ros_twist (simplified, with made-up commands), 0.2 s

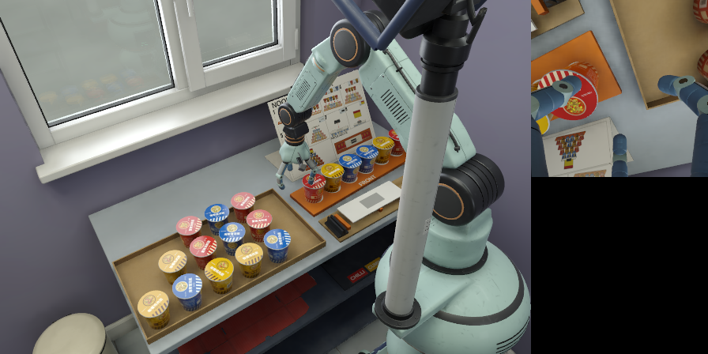R 509 43 125, 1 0 -100, 78 63 1, 91, tips 0 -53 147, 47 27 146, -46 27 146. Base. Camera -333 659 1014, 65 -39 -65, -55 -84 -4

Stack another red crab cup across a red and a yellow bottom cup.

twist: {linear: {x: 0.073, y: 0.269, z: -0.008}, angular: {x: -0.02, y: 0.04, z: 1.20}}
gripper: {position: 0.091}
thumb: {thumb_x: 0.000, thumb_y: 0.000, thumb_z: 0.000}
index: {index_x: 0.000, index_y: 0.000, index_z: 0.000}
middle: {middle_x: 0.000, middle_y: 0.000, middle_z: 0.000}
cmd_vel: {linear: {x: 0.000, y: 0.000}, angular: {z: 0.00}}
